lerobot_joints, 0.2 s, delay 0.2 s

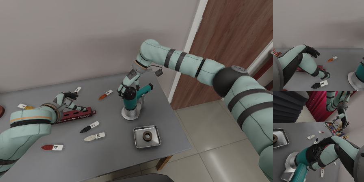R joints 73 36 -63 72 135 -87 -45, 502 -51 178, 0 0 -100, -38 93 0, 69, tips 13 -1 105, 18 81 105, 3 80 105. L joints 23 42 -26 138 47 -103 132, 442 153 225, 34 -54 -77, -85 -53 0, 63, tips 13 -1 105, 18 -77 106, 3 -77 105. Torso joints 279. Base. Camera 119 -13 643, 64 -11 -76, -16 -99 1
{"right_j1.pos": 72.7, "right_j2.pos": 36.2, "right_j3.pos": -63.0, "right_j4.pos": 71.8, "right_j5.pos": 135.3, "right_j6.pos": -87.2, "right_j7.pos": -45.0, "right_grip.pos": 85, "right_thumb_x.pos": 12.7, "right_thumb_y.pos": -1.2, "right_thumb_z.pos": 104.8, "right_index_x.pos": 18.2, "right_index_y.pos": 80.7, "right_index_z.pos": 105.4, "right_middle_x.pos": 3.0, "right_middle_y.pos": 79.8, "right_middle_z.pos": 105.3, "left_j1.pos": 22.8, "left_j2.pos": 42.0, "left_j3.pos": -26.4, "left_j4.pos": 138.2, "left_j5.pos": 46.7, "left_j6.pos": -103.3, "left_j7.pos": 132.2, "left_grip.pos": 78, "left_thumb_x.pos": 12.7, "left_thumb_y.pos": -1.2, "left_thumb_z.pos": 104.8, "left_index_x.pos": 17.7, "left_index_y.pos": -76.7, "left_index_z.pos": 105.6, "left_middle_x.pos": 3.2, "left_middle_y.pos": -77.2, "left_middle_z.pos": 105.2, "t1.pos": 279.2, "forward.pos": 0.0, "left.pos": 0.0, "turn_left.pos": 0.0}

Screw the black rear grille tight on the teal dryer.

{"right_j1.pos": 82.2, "right_j2.pos": 17.6, "right_j3.pos": -65.9, "right_j4.pos": 40.6, "right_j5.pos": 157.2, "right_j6.pos": -133.1, "right_j7.pos": -72.2, "right_grip.pos": 85, "right_thumb_x.pos": 12.8, "right_thumb_y.pos": -1.1, "right_thumb_z.pos": 104.8, "right_index_x.pos": 18.2, "right_index_y.pos": 80.6, "right_index_z.pos": 105.4, "right_middle_x.pos": 3.0, "right_middle_y.pos": 80.0, "right_middle_z.pos": 105.4, "left_j1.pos": 22.7, "left_j2.pos": 42.1, "left_j3.pos": -26.4, "left_j4.pos": 138.3, "left_j5.pos": 46.7, "left_j6.pos": -103.3, "left_j7.pos": 132.2, "left_grip.pos": 78, "left_thumb_x.pos": 12.5, "left_thumb_y.pos": -1.4, "left_thumb_z.pos": 104.9, "left_index_x.pos": 17.7, "left_index_y.pos": -76.9, "left_index_z.pos": 105.5, "left_middle_x.pos": 3.1, "left_middle_y.pos": -77.3, "left_middle_z.pos": 105.2, "t1.pos": 279.3, "forward.pos": 0.0, "left.pos": 0.0, "turn_left.pos": 0.0}
